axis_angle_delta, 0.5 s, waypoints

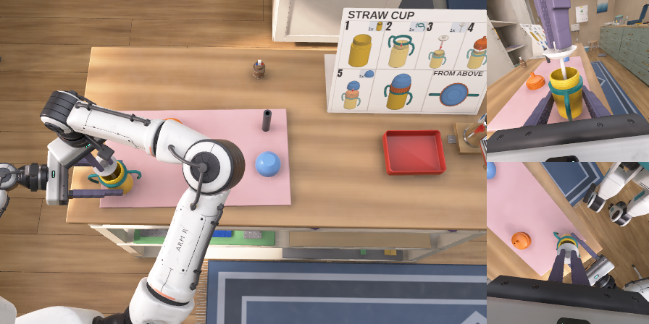R 449 -236 176, -1 1 -100, -32 95 1, 15. L 449 -240 58, -28 -90 -32, -96 29 0, 67. Camera -8 -388 1177, 31 -14 -94, -39 -92 0

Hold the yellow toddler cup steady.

right position: 0.0 -0.1 -2.4; rotation: -0.01 -0.08 1.00 5.5; gripper: 1.1
left position: 0.0 0.0 0.0; gripper: 5.8
